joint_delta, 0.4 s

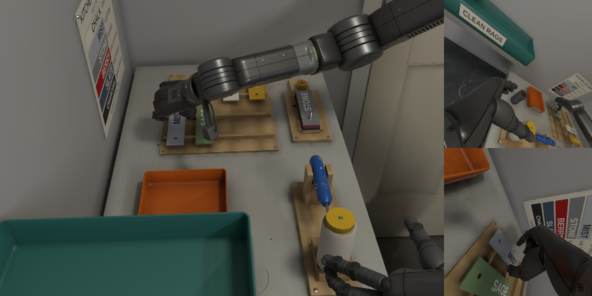R joints 45 30 -26 54 -7 -68 19, 591 -519 42, -21 -55 -81, 93 -36 0, 31, tips 15 15 124, 15 78 126, 6 43 74, -10 40 66, -22 40 59. L joints 29 27 -17 104 69 -60 58, 511 78 232, -6 -94 -33, -98 -1 19, 96, tips 15 12 123, 21 -106 124, 4 -106 125, -13 -107 122, -28 -104 102. Torso joints 396. Base. Camera 809 358 721, -27 -71 -66, -93 38 -3

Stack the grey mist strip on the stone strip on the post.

R500491496468491527513499t500500500i500500500m500500500r500500500l500500499 L500500500500500500500500 B500500500
